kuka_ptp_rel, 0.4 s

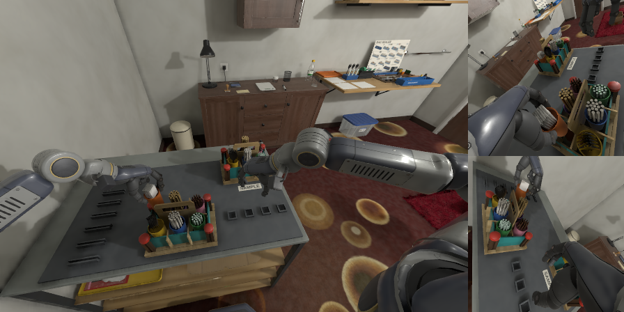R joints 61 98 -90 117 89 -51 14, 432 -129 212, 0 0 -100, 71 71 0, 58, tips 15 10 124, 24 83 125, 6 83 126, -10 40 66, -22 39 60. L joints 67 83 -85 101 98 -61 -6, 473 197 196, -11 -14 -98, -76 65 0, 40, tips 14 -18 124, 23 -74 125, 6 -74 125, -10 -43 56, -22 -41 51. Torso joints 598. Base. Camera 116 -13 646, 73 -12 -67, -16 -99 0

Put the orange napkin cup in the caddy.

R: PTP_REL {A1 -0.01, A2 -0.10, A3 -0.16, A4 0.02, A5 -0.19, A6 0.10, A7 0.05}
R: GRIP(58.4)
L: PTP_REL {A1 1.34, A2 -1.89, A3 -3.80, A4 1.95, A5 -3.35, A6 2.79, A7 0.18}
L: GRIP(25.2)
SET_torso({t1 1.0})
